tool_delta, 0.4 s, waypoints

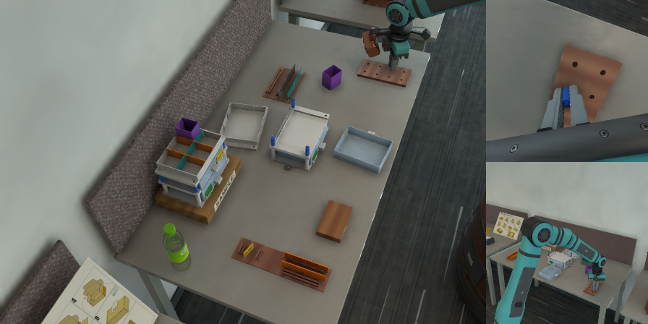R 416 1194 1325, 0 100 0, 9 0 -100, 10. Camera 1860, -6 78 62, 100 8 0

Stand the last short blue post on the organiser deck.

R465529443500500501490
